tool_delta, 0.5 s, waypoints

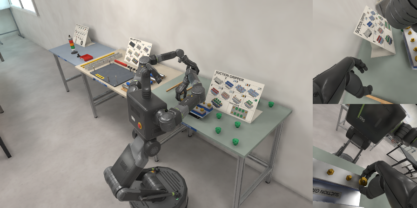R 91 1114 1706, 0 100 -1, -88 -1 -47, 20, tips 15 28 124, 24 63 125, 6 63 125, -10 41 64, -21 40 58. L 207 1023 1947, 1 100 -1, -97 1 24, 47, tips 15 -16 124, 24 -77 125, 6 -77 125, -10 -41 66, -22 -40 59. Base. Camera 2066, -6 55 83, 99 11 0

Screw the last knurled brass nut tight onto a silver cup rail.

R501500500500500576484t504528489i498483495m499486495r500500495l500500497 L500500500500500500501t501500500i500500500m500500500r500500500l500500500 B500500500
